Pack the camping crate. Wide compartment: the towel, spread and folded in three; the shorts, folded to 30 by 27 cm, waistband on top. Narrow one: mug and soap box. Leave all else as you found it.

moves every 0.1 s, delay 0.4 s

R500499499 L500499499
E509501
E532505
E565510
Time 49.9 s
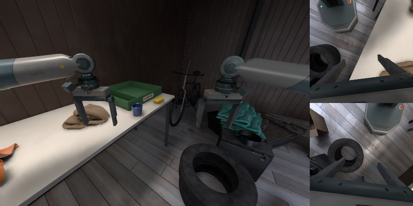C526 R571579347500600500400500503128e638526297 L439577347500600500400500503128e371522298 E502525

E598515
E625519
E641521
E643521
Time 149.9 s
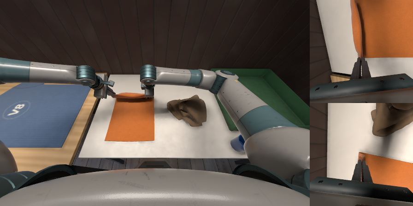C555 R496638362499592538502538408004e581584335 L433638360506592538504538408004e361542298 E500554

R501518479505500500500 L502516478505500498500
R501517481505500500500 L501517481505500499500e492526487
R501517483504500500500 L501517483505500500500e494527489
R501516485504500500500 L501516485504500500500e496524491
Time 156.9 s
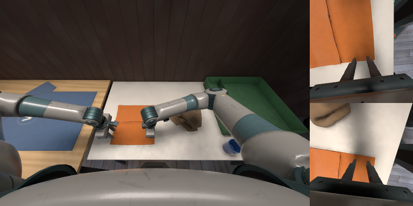C555 R498673306500600502503502400040e579603327 L434673304500600502503502400040e359569294 E500554

R501506497
hold
hold
hold
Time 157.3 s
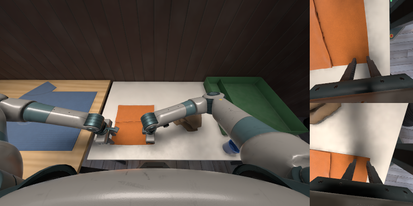C555 R498679300500600501503501400040e579608324 L434680298500600500503500400040e359574293 E500554

R501500499
R501501499 L501500499
R501502499 L501501499
R501502499
R501502499 L501501499
R501502499 L501501499
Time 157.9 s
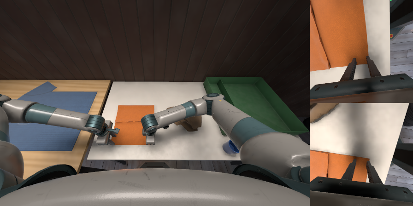C555 R498681299500600501503501400040e579609324 L434681297500600500503500400040e359575293 E500554

hold
hold
R501502499499500500490 L501501499500500500490
R501502499499500500490 L501501499500500500490
R501502499500500500490 L501501499500500500490
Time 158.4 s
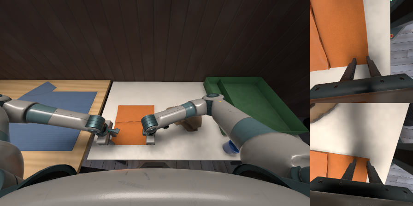C555 R498682299500600501503501400040e579610324 L434682298500600500503500400040e359575293 E500554

R501501499500500500490 L501501499500500500490
R501501499500500500490 L501501499500500500490
R501502499500500500490 L501501499500500500490
R501502499500500500490 L501501499500500500490
R501502500500500500495 L500501499500500500495
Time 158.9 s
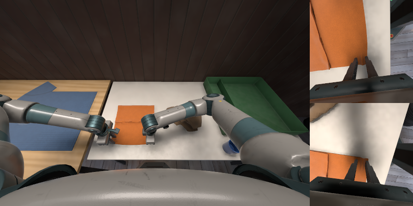C555 R498682299500600500503500400020e579610324 L434682298500600500503500400029e359575293 E500554

R501501500500500500495 L500502499500500500495
R501502500
L500501500
hold
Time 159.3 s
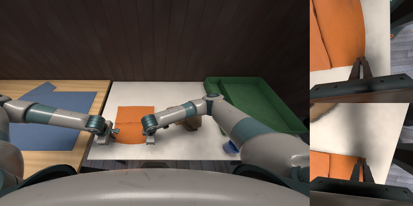C555 R498682299500600500503500400011e579610324 L434682298500600500503500400010e359575293 E500554

R501501500500500500490 L500501500500500500490
hold
R501502500
L500502500500500501500
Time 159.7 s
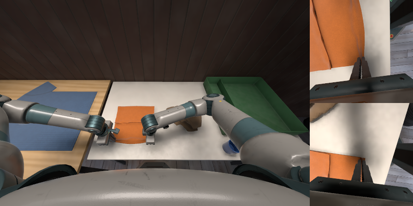C555 R498682299500600500503500400005e579610324 L434682298500600500503500400005e359575293 E500554

hold
L500501500
hold
hold
hold
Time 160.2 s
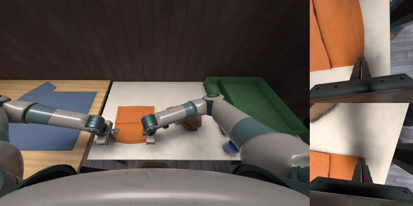C555 R498682299500600500503500400004e579610324 L434682298501600500503500400004e359575293 E500554

R501501500 L500502500
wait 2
R501496501 L500496501499500500500
R501491503499500500500 L500491502
R501486505498500500500 L501485505498500500500
R501482506497500500500 L501482505497500500500
R501480506497500500500 L501479507497500500500
R501478508496500500500 L501478508496500500500
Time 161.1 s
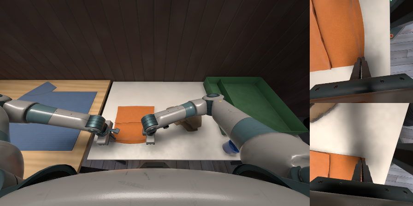C555 R498681299500600500503500400004e579610324 L434681298500600500503500400004e359575293 E500554

R500477511495500500500 L501477512495500500500
R500476514494500500500 L500476514494500500500e504478510
R500475517494500500500 L500475517493500501500
R501475519493500500500 L500475519493500501500
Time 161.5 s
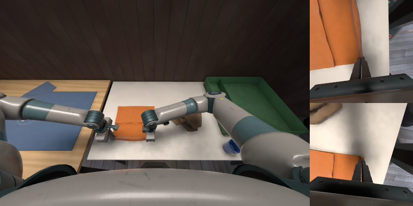C555 R498676301500600497503497400004e580606325 L434676299500600497503497400004e359571293 E500554

R501477521493500500500 L501478521493500500500
R501480523492500500500 L501480522492500500500
R500484524492500500500 L501483524492500500500
R500486526492500500500 L500485526492500500500
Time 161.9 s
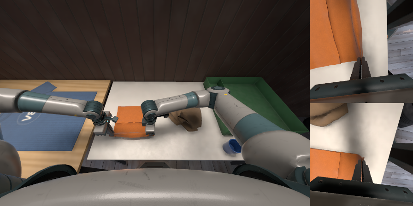C555 R498669305500600492503492400004e581601329 L434669303501600492503492400004e359564295 E500554

R501488528492500500500 L500488528491500500500
R501490528492500500500 L501490529491500500500
R501493529492500500500 L501492529492500500500e518494520
R500496528492500500500 L501495528492500500500
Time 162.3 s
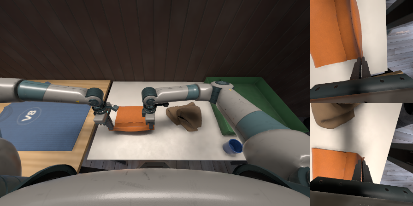C555 R498661314501598482503482402004e582595331 L434661312501598482503482402004e361558299 E500554

R500500529492500500500 L501499528492500500500
R501503528492500500500 L501504528492500500500
R501507528492500500500 L500507529493500500500
R501509528492500500500 L500509528493500500500
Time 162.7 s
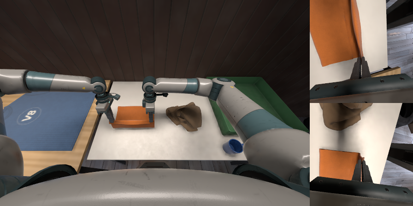C555 R497658324501596472503472404004e581591332 L434658322501596472503472404004e366556305 E500554

R500512527493500500500 L500511527493500501500
R500513525494500500500 L501513525493500501500
R501515523495500500500 L501515523494500500500
R501516521495500500500 L501516521495500500500
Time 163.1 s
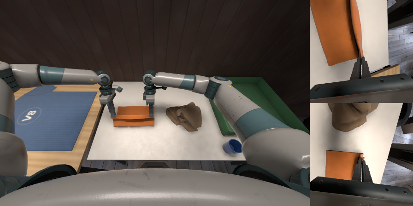C555 R497659334501593462503462407004e577591333 L433659332501593462503462407004e372558311 E500554

R501518518495500500500 L500518518495500500500
R500518516496500500500 L500518516496500501500
R501517514497500500500 L500517514496500500500
R501515512498500500500 L501515512
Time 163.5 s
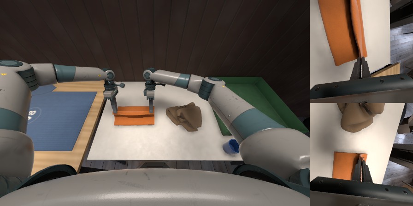C555 R497663342501589455502455411004e570592333 L433663341501589455503455411004e381562317 E500554

R501514510498500500500 L501514509498500500500
R501512507 L501512507
R501508504499500500500 L500508504
hold
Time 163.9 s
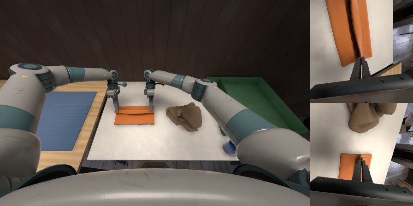C555 R497670350501586449502449414004e562594332 L433670348502586449503449414004e389569322 E500554

hold
hold
R501498503502500500526 L501497504501500500526
R501497509505500500500 L501496510504500500500
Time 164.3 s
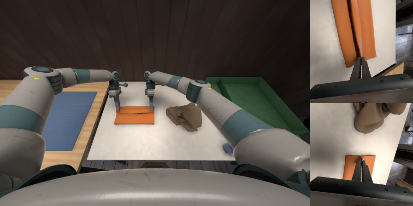C555 R497674353501585447502447415004e556595331 L433674351502585448503447415004e393573323 E500554

R500496516507500500500 L501496517507500500500
R500496520509500500500e498489504 L501496520509500500500
R500496522511500500500e501488505 L500496522511500501500
R501496522512500501500 L500496521512500501500e499490502
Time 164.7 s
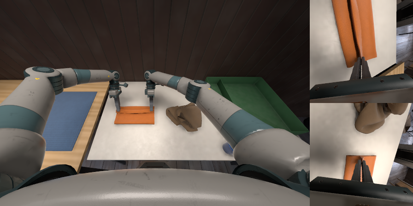C555 R497675353501585448502448415018e556595331 L433675352502585448503448415004e393573324 E500554

R501495517512500501500 L501495517513500500500
R502494512513500501500 L501494512513500500500
R501493507513500500500 L501493508513500500500
R501492505513500500500 L500492505512500500500
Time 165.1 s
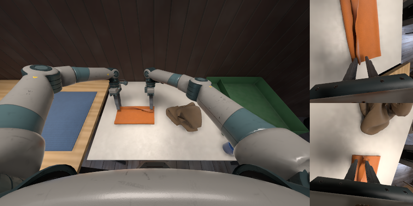C555 R496674360501590456502456410030e556592333 L433674358502590456503456410030e393571324 E500554

R500491505512500500500 L501490505512500500500
R501490505512500501500 L501490505512500500500
R501489504511500501500 L501490504512500500500
R501489504511500500500 L501489504511500500500
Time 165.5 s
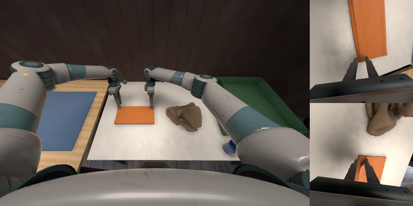C555 R496672365501596470503470405030e562589334 L432672363501596470503470405030e389566322 E500554

R501490502509500500500 L501489502509500500500
R500492501508500500500 L501491501507500500500
R501494500 L501494500505500500500
hold
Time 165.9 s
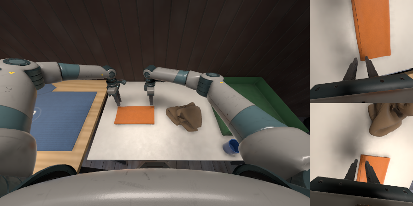C555 R496669367500599485503485401030e569587335 L432669366501599485503485401030e383562319 E500554

hold
hold
R501502493499500500530 L501501494499500500530
R500505487498500500500 L502504488498500500500
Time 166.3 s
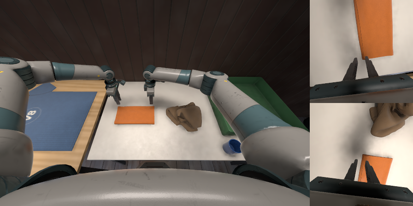C555 R496666368500600495503495400030e572585336 L433667367500600494503494400030e379559317 E500554

R500509482497500500500 L502509483497500500500
R499512480496500500500 L502512481496500500500
R500515482496500500500 L502515483496500500500
R500517485496500500500 L502516486496500500500
